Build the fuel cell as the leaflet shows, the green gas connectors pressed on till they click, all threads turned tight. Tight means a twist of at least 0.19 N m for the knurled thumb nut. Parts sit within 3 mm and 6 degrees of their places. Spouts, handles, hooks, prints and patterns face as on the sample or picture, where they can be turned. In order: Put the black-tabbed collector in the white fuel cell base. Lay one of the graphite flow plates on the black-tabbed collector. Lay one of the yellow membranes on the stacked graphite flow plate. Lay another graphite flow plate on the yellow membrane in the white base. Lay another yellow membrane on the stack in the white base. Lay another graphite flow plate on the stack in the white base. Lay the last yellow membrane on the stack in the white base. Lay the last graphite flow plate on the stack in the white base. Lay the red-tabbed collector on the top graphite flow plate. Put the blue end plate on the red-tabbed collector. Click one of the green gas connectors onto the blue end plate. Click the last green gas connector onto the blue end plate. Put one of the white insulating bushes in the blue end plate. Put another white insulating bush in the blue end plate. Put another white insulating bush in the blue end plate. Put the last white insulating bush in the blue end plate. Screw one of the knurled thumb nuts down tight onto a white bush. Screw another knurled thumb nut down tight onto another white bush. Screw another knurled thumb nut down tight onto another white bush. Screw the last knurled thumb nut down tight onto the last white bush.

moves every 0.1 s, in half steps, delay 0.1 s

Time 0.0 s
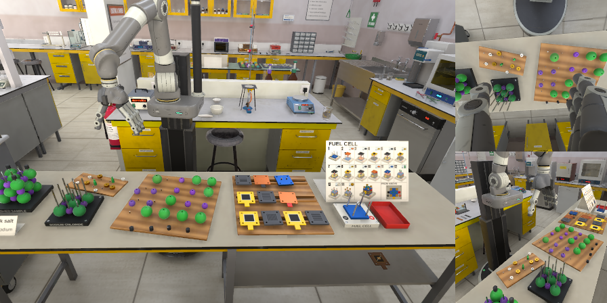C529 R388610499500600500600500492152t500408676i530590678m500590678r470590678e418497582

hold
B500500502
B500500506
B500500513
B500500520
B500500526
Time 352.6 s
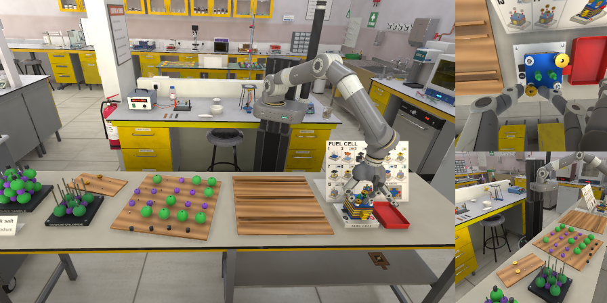C529 R639660450500600500600500501026t500474676i530625657m500524678r470624658e609547534

R500500500500458500500
hold
hold
hold
hold
hold
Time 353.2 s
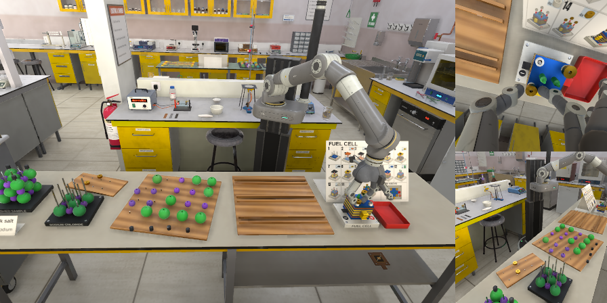C529 R639660450500600500596500527026t500474676i530625657m500524678r470624658e608547533

R500500503
hold
hold
R500498500500502500500
R500500500500514500500
R500500500500530500500
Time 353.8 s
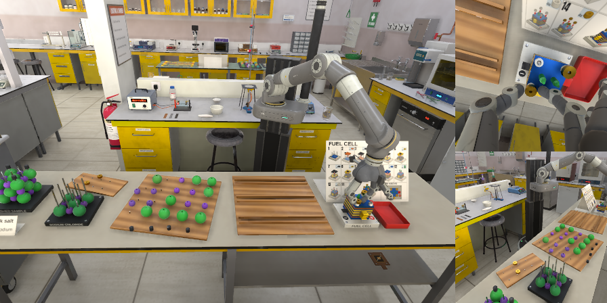C529 R639660450500600500597500525026t500474676i530625657m500524678r470624658e608547533

R500500500500562500500
R500500500500592500500
R500500500500604500500
R504500501500598500500
R519498501500560500500
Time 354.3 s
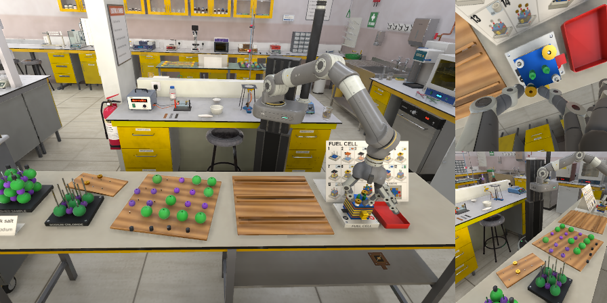C529 R639660450500600500588500452026t500474676i530625657m500524678r470624658e612548535

R528498506
R504500518t500501499
R474500525498498499500
R458498509
R461498486
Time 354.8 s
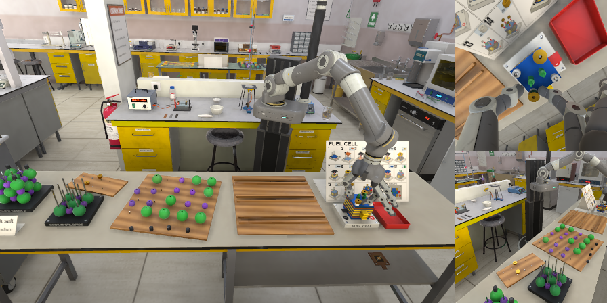C529 R639660454500600500578500438029t500474676i530625657m500527678r470624658e615545537

R459502472
R461502469m500490498
R502500464m500487498
R550498452
R556502472m500499500
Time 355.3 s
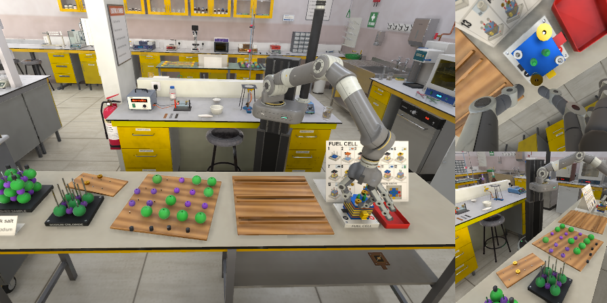C529 R635660445500600500578500438025t500474676i530625657m500523678r470624658e611549533

R530504510m500502500e523502509
R521498538
R530500550
R521502553t500504499
R491498546t500508499
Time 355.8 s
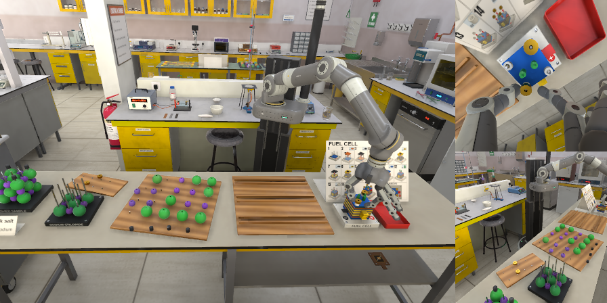C529 R642661450500600500578500438032t500468677i530625657m500523678r470624658e616551535

R459498519t500506499
R454498488t500502500
R457500474m500499500
R456502472t500499500m500493499
R488500469m500489498
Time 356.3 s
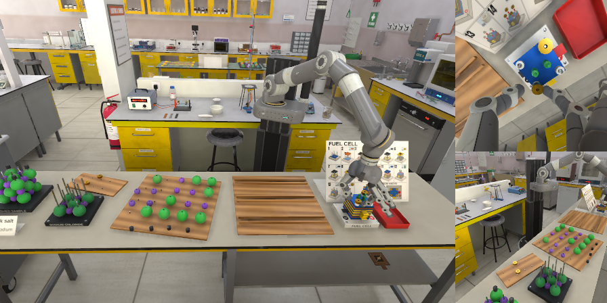C529 R635660450500600500579500438034t500475676i530625657m500532680r470624658e613545536

R538500456m500489498
R559502464m500497499
R540504500m500501500
R520498530
R527498547
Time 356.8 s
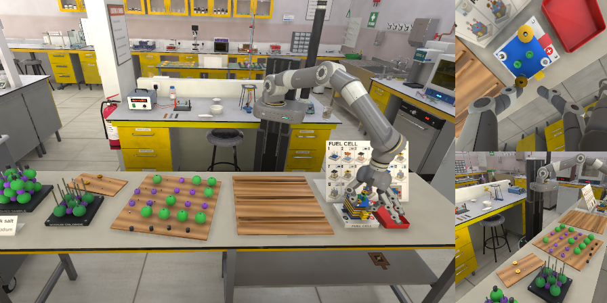C529 R639660443499600500578501438028t500471676i530625657m500523678r470624658e614555532

R526500552t500504499
R500500547t500508498
R467498528t500508498
R452498497t500502500
R458500476
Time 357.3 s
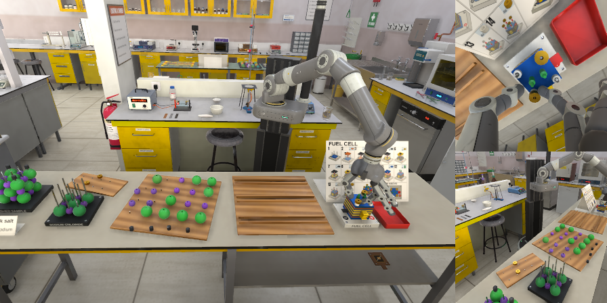C529 R639660454500600499579499438029t500475675i530625657m500527679r470624658e614545538

R456502472
R475500469t500499500m500490498
R522500459m500489497
R556502457m500495499
R548504488m500500501
